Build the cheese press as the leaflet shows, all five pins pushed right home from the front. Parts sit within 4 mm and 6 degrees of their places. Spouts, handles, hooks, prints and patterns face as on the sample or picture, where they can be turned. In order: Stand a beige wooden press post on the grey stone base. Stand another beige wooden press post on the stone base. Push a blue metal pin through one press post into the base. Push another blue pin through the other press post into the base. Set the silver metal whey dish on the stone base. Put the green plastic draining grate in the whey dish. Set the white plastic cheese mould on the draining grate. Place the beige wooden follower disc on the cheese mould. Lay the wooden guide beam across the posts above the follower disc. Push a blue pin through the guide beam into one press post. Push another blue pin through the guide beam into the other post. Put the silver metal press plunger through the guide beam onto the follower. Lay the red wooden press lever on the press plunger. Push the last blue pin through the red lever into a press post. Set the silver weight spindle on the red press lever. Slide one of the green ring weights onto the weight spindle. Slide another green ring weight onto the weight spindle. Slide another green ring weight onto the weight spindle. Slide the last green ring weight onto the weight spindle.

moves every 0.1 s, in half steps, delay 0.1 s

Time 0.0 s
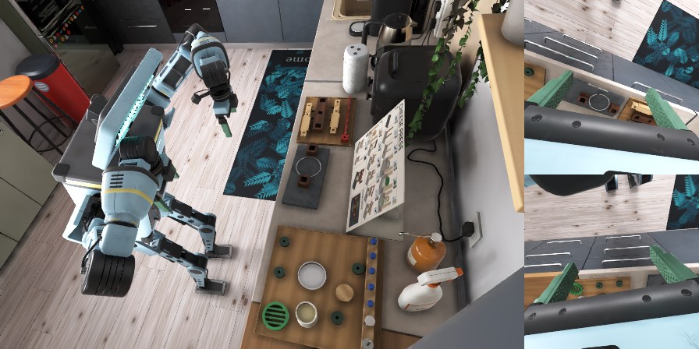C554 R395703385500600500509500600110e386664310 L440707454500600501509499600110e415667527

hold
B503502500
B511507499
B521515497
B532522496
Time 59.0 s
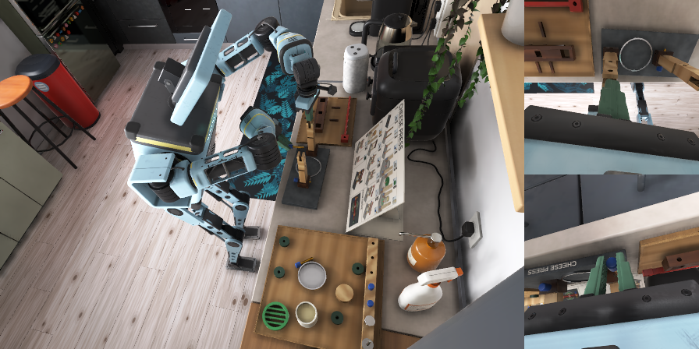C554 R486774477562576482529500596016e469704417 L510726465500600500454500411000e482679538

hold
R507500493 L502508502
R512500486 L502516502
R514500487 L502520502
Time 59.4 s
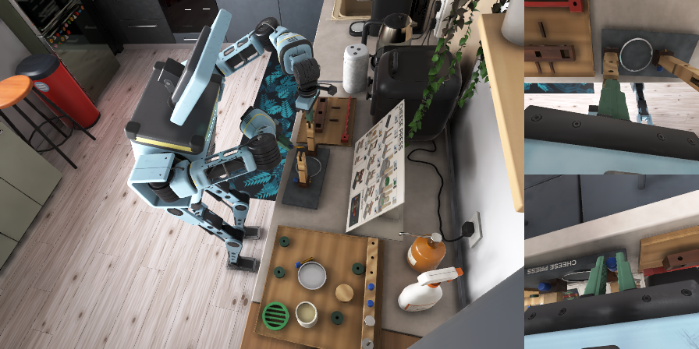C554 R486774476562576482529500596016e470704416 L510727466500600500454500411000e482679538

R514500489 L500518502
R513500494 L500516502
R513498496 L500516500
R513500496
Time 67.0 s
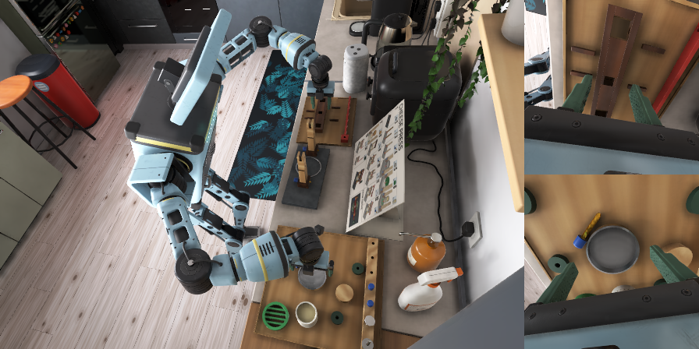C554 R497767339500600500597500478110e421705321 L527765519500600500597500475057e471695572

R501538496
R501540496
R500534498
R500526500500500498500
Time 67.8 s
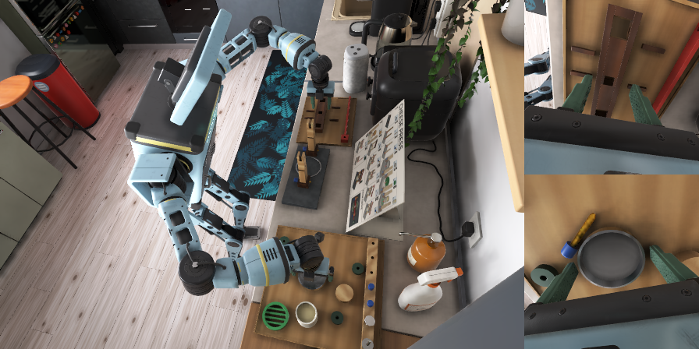C554 R497777338501600501597499478110e422708321 L527765519500600500597500475057e471695572

hold
hold
hold
hold
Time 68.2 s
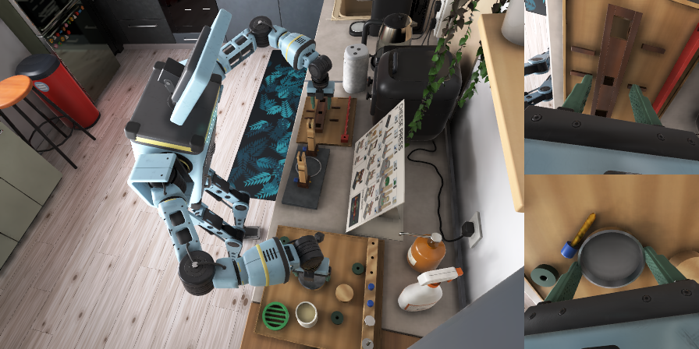C554 R497777338501600501597499478093e422708321 L527765519500600500597500475057e471695572

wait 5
R500484500
R500462502
R501432506
R500412514500504500500
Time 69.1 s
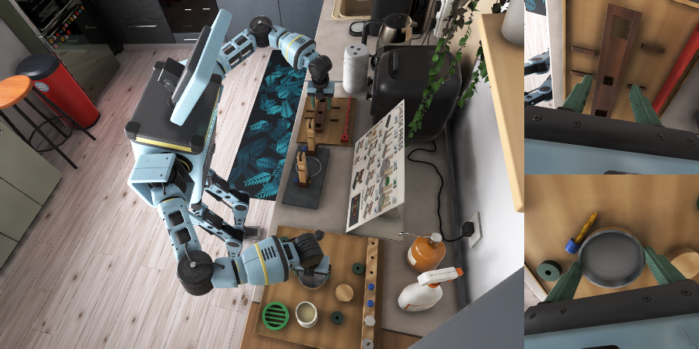C554 R497772338501600501597499478093e421707321 L527765519500600500597500475057e471695572

R500406535500510502500e503462504
R500412559500514502500
R501428581500518500500
R501444593500522500500
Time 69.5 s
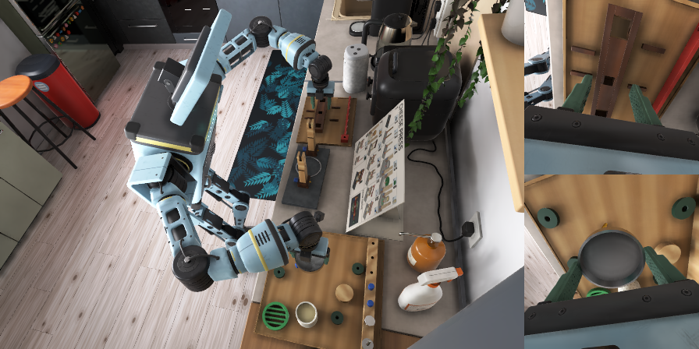C554 R497753347501600500595500470093e422700322 L527765519500600500597500475057e471695572

R498454600500526500500
R499456602500526500500
R501456601502526500500e541470530
R501456601502526500500e544466535
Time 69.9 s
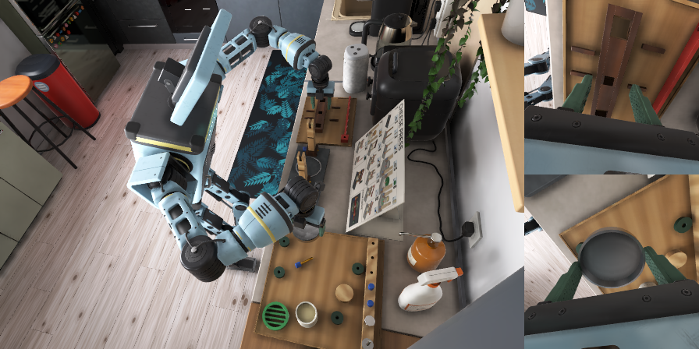C554 R496743369501600500588499453093e429696326 L527765519500600500597500475057e471695572

R499454602500524500500e545466539
R499456602500524500500e548468545
R501454601500526500500e547466549
R500456599500526500500e546462555
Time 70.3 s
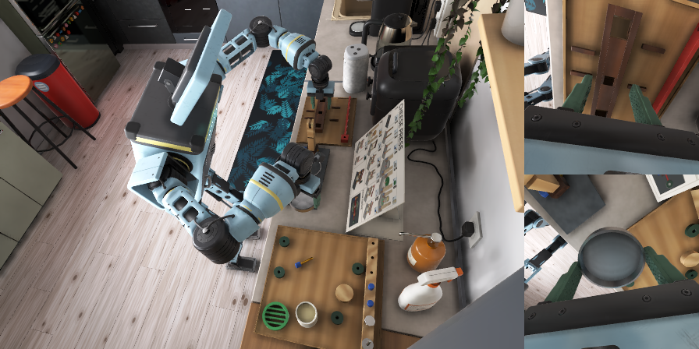C554 R496733390501600500578499437093e439688335 L527765519500600500597500475057e471695572

R501458603502524500500e547462563
R503464605502522500500e546466567
R507470604500516500500e547472573
R514478607500512500500e548476581
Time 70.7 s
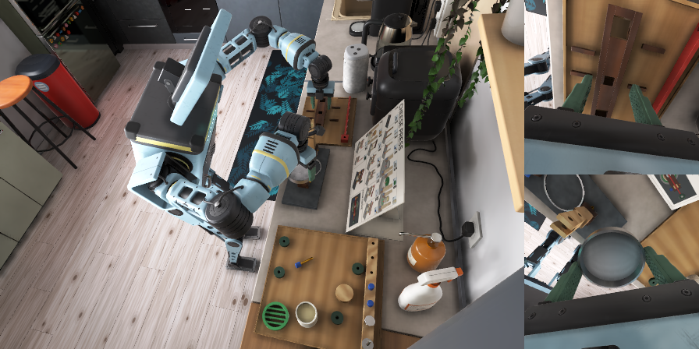C554 R496724412500600500566500425093e449681348 L527765519500600500597500475057e471695572

R518490607500508500500e543484588
R522496608502506500500e539486589
R523506604
R522516596500500498500
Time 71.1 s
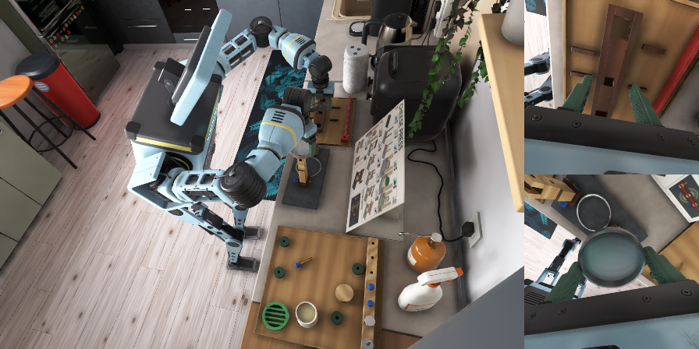C554 R499723433499600500562500421093e459676367 L527766519500600500597500475057e471696572

R516542570
R511558541
R505570515
R500572502
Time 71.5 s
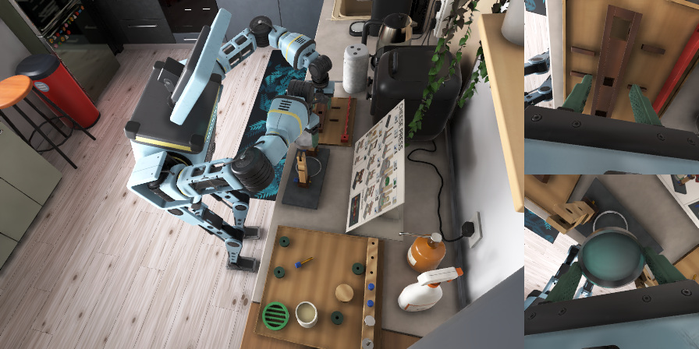C554 R503732449500600500561500421093e465680381 L527765519500600500597500475057e471695572

R500572498
R500574500
R500574500
R500576498
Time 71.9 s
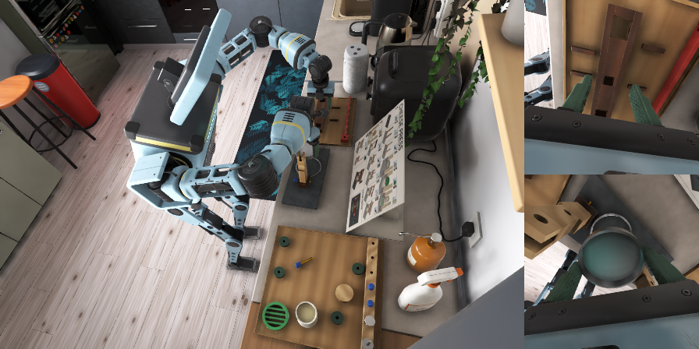C554 R503748449500600500561500421093e467687380 L527765519500600500597500475057e471695572

R500574498e506528499
R500572500e507530503
R500556500
R500542500
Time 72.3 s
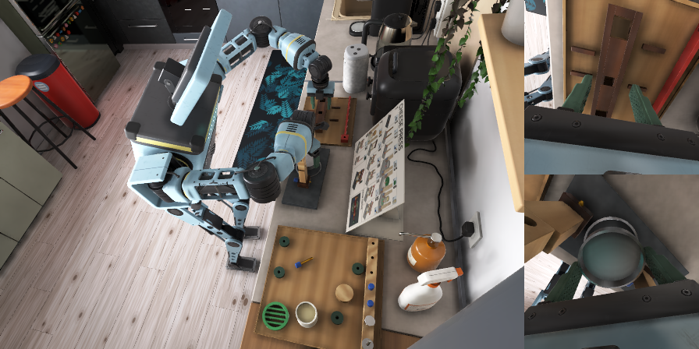C554 R502764449500600500561500421093e469695380 L527765519500600500597500475057e471695572

R500522500
hold
hold
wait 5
Re498484502
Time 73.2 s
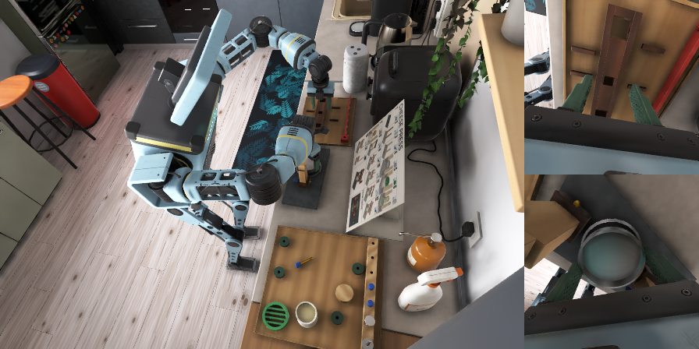C554 R503768449500600500561500421093e469698381 L527765519500600500597500475057e471695572

R500498500e496460511
R500498500500498500500e495450517
Re491444520
R500500500e490446522
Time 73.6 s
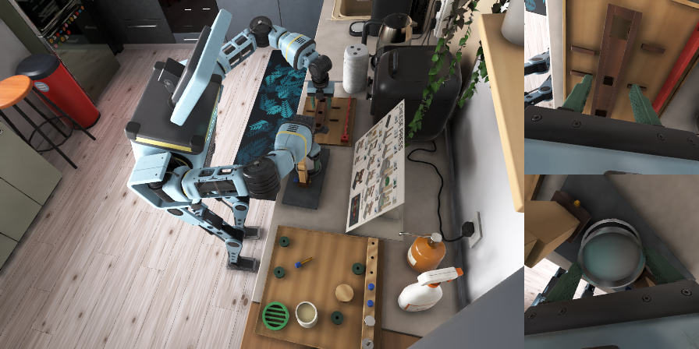C554 R503768449500600500562500421093e469691383 L527765519500600500597500475057e471695572

R500496500e488446526 L500500500
Re489452530
R500498500
hold
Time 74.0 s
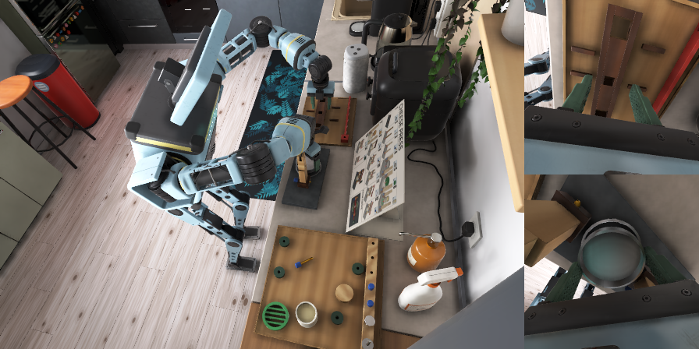C554 R502768449500600500562500421093e467681389 L527765519500600500597500475057e471695572

hold
hold
hold
R502506500499500494500
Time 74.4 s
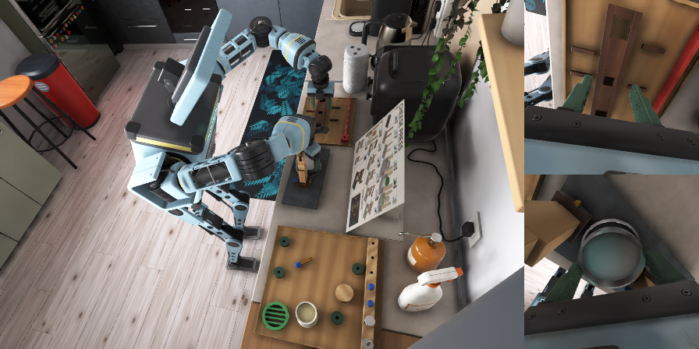C554 R502768449500600500562500421093e466680389 L527765519500600500597500475057e471695572

R502512500496500490500
R502514502494500489500
R502514502496500488500
R502514502497500492500
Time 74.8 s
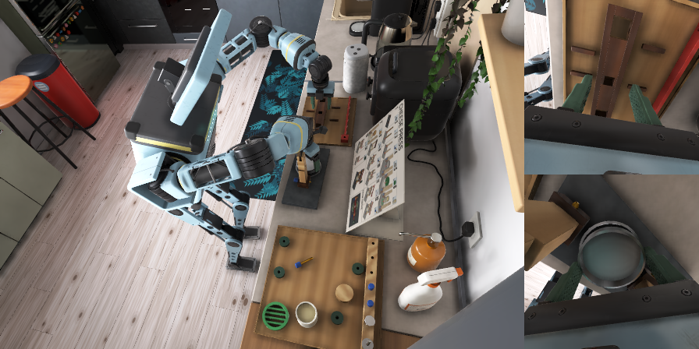C554 R503770449505600498562495421093e466679391 L527765519500600500597500475057e471695572

R500514500
R496510501
R494504501
R496504501503500508500
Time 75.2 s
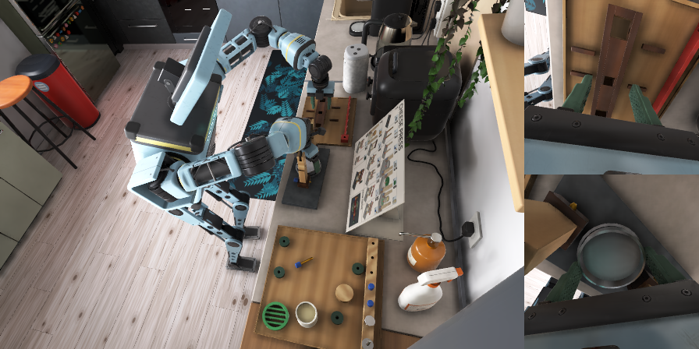C554 R503773449509600496561492421093e466679392 L527765519500600500597500475057e471695572

R500508500504500513500
R502512498504500513500
R502508500504500510500
hold
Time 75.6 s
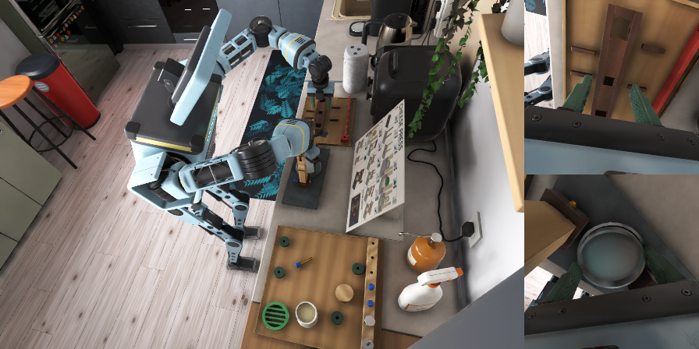C554 R503775449501600499562498421093e467683391 L527765519500600500597500475057e471695572

R500502500500500502500
hold
hold
R500502500500500500510
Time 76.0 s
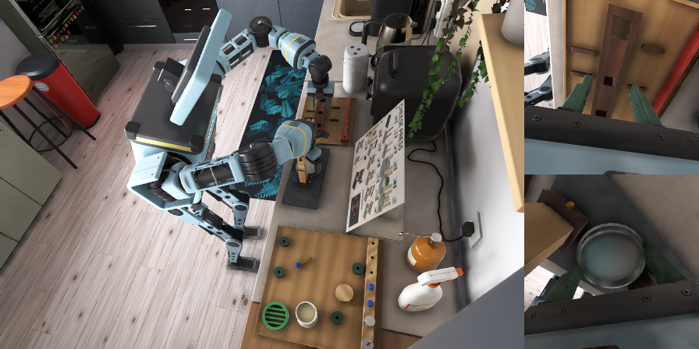C554 R503775449499600500562501421093e468684390 L527765519500600500597500475057e471695572

hold
hold
hold
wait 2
R500482500
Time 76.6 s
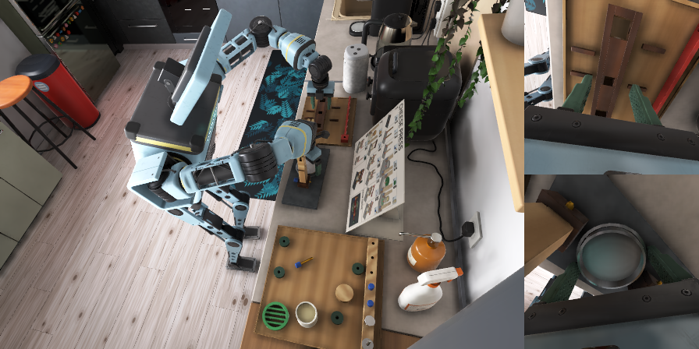C554 R503775449499600500562501421103e468684390 L527765519500600500597500475057e471695572

R500462500e491474497
R500430500e486456498
R500406500
R500390502
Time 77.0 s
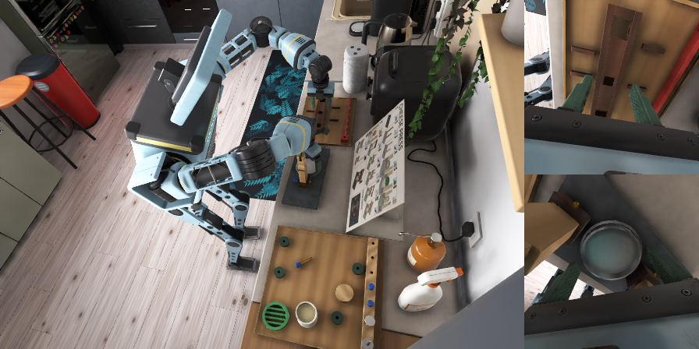C554 R503767449499600500562501421103e466679390 L527766519500600500597500475057e471696572

R498390500
R498390500
R499388496
R497396480
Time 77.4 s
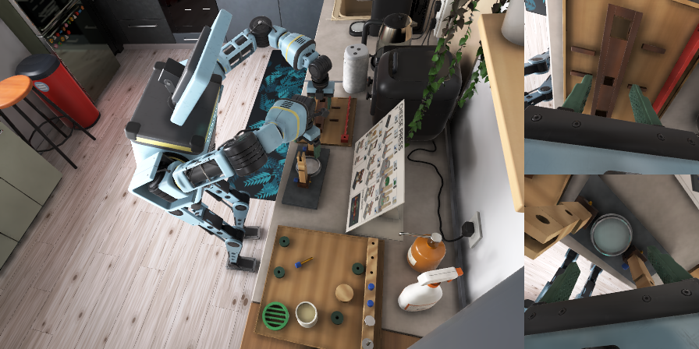C554 R503743449499600500562500421103e461668387 L527765519500600500597500475057e471695572

R491410459
R484442428e463468439
R478476402e462480419
R474496391e460492409
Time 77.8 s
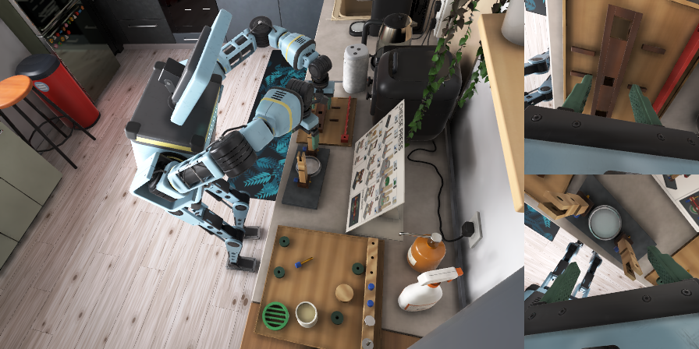C554 R501725443499600500562500422103e454660380 L527765519500600499597500475057e471695572

R474504391500500502460e459500412
R474512393500500502460
R472516395500498500460
R470524395e458540408
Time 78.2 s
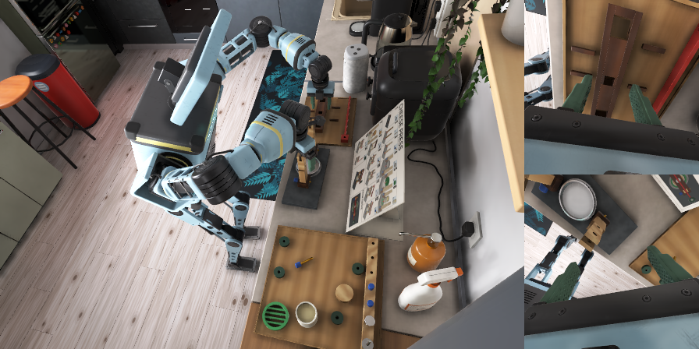C554 R495725417499600500562501422103e445660360 L527765519500600499597500475057e471695572

R470528395498498500500
R470532395498498502500
R469534398500498502460e447552424
R469536400500496500460e443560426
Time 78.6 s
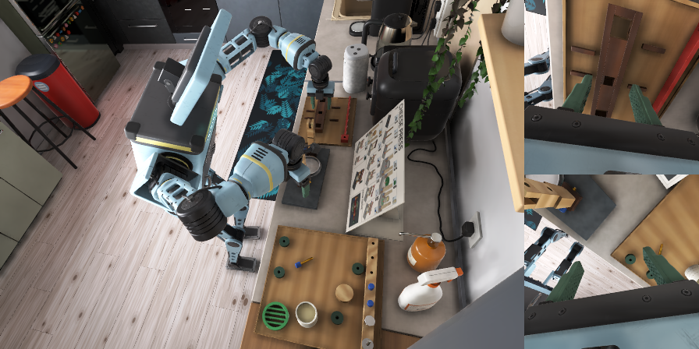C554 R489731394499600500563500423083e434668341 L527765519500600500597500475057e471695572

R469536398500496500465
R469536398
R471538399498498500500
R471540401498498500500
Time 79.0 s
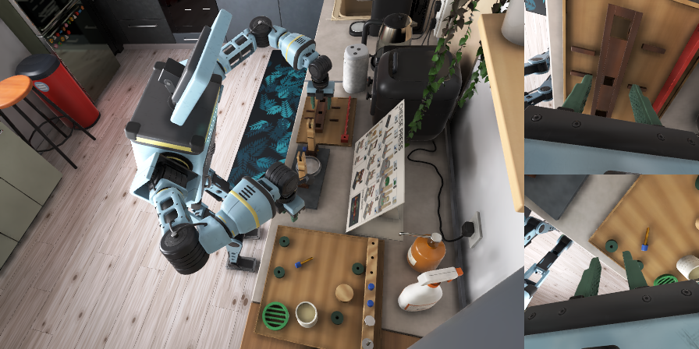C554 R484737375500600500565501424034e421681326 L527765519500600500597500475057e471695572

R469542400500498500500
R469542400500498500500
R469544402498498500500
R472546403498496500500
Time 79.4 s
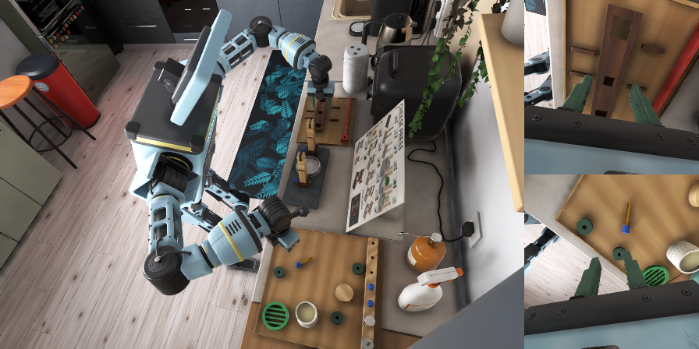C554 R477747351500600501566500425034e406692318 L527765519500600499597500475057e471695572

R472546403
R472548403500498500500
R472548403500498500500
R472546405
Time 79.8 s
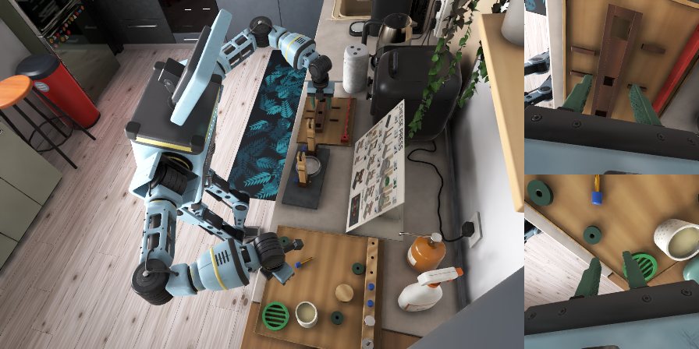C554 R471757330500600500568500427034e394702315 L527765519500600499597500475057e471695572

R473542413500498500500
R479534435
R486522456498498500500
R494510479
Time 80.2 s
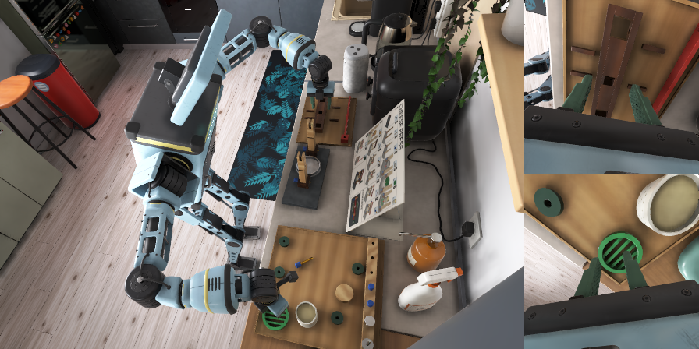C554 R465766311500600501569501428034e388706314 L527765519500600500597500475057e471695572

R499502494
hold
hold
R502512498
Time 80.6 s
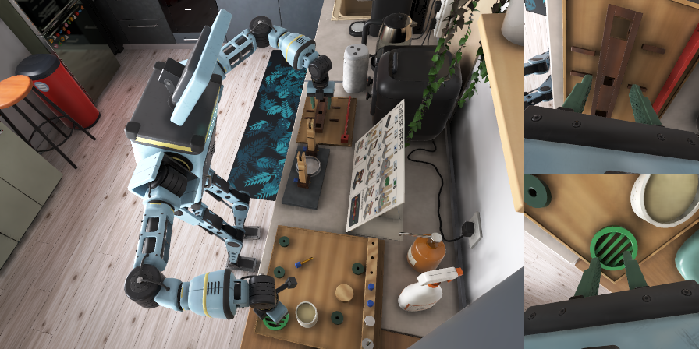C554 R465767309500600500569500428034e388707314 L527765519500600500597500475057e471695572

R501524496
R501532496
R501532496502500498500
R500528498
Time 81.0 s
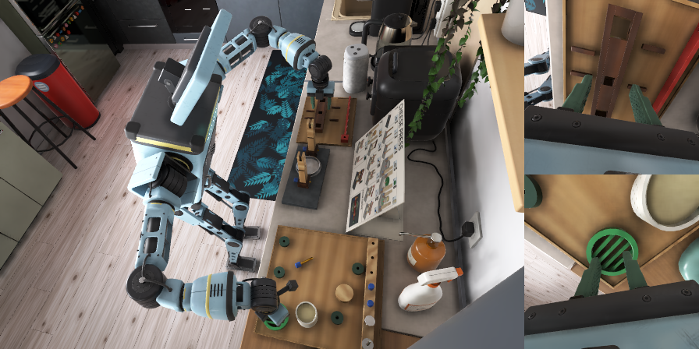C554 R465773308500600500569500428034e388707314 L527765519500600500597500475057e471695572

R500524500500500500500
R500516500
R502506500500500500518
R500502500
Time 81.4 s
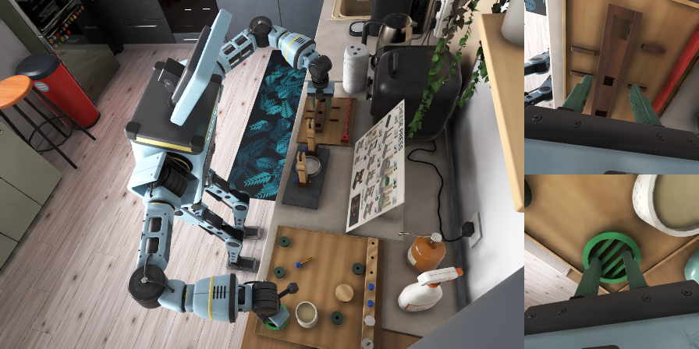C554 R465777308500600501569500428034e389707314 L527765519500600500597500475057e471695572

R500502500
hold
hold
R498502500
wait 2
R498486500
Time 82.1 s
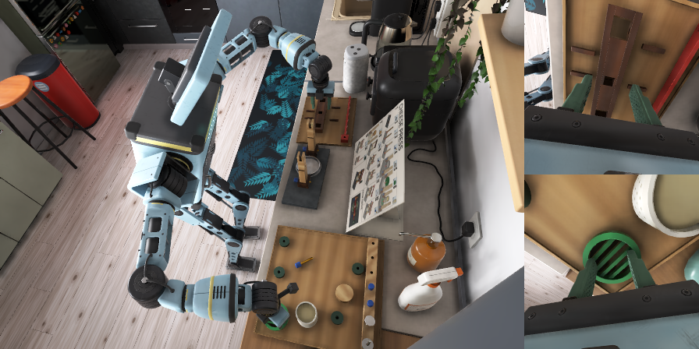C554 R465777308501600500570500428047e389707314 L527765519500600500597500475057e471695572

R500464502
R503430506
R507408515
R513408540500502500500
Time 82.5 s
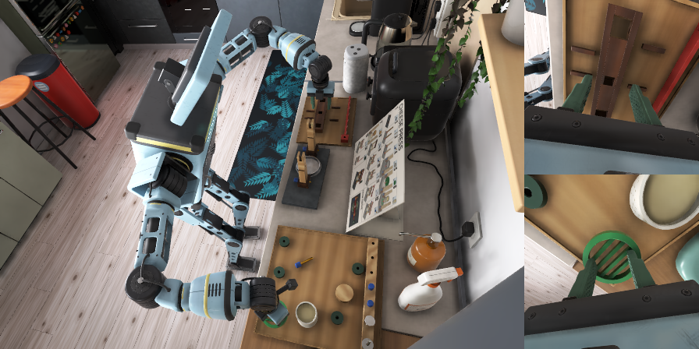C554 R465766308501600501569500428047e388707314 L527765519500600500597500475057e471695572

R521418567
R527440587500502500500
R531456598500502500500
R531466602500504500500
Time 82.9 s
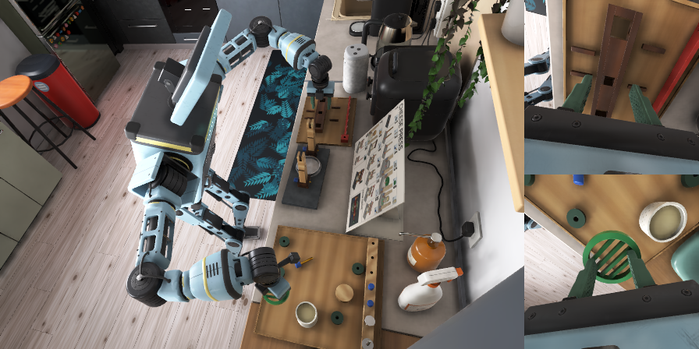C554 R470751324501600500568499427047e391704315 L527765519500600500597500475057e471695572

R532468604e552468508
R530466605502504502500e557462511
R532466604e562460520
R532468604500502500500e567458523
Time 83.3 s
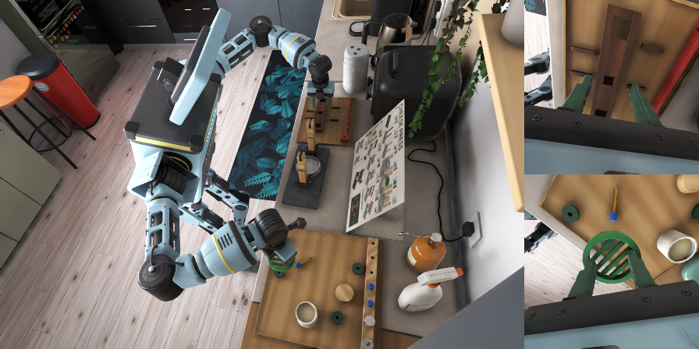C554 R476743346500600500566500425047e402697316 L527765519500600500597500475057e471695572

R532466604500502498500e567460527
R530464605500504500500e568456533
R529466603
R532466604502502500500
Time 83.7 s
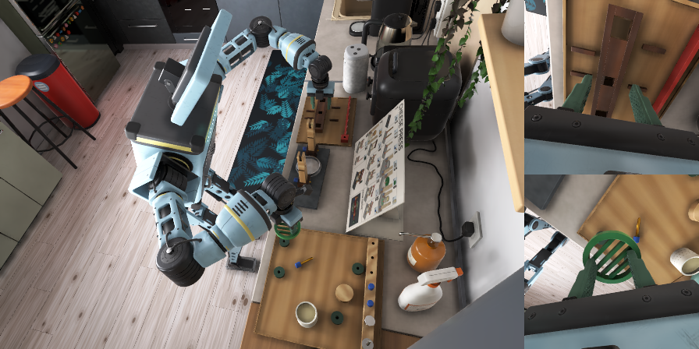C554 R482736369500600500565500424047e418688322 L527765519500600500597500475057e471696572

R532468604502504500500
R531466602e567456560
R530466605500502500500
R530466605500504498500
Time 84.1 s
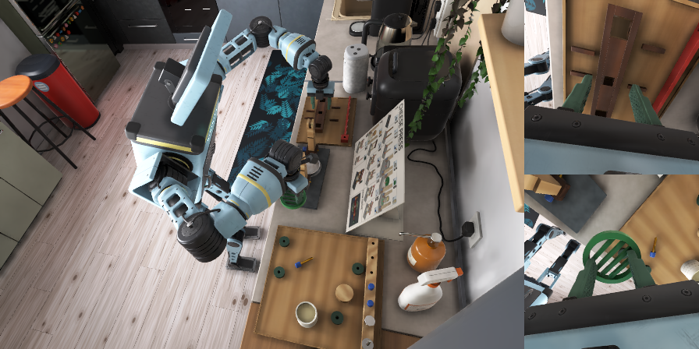C554 R489729391500600500563500423047e433679334 L527766519500600500597500475057e471696572

R530468605
R530474605
R530480608502502500500e555476586
R528488607e550478591
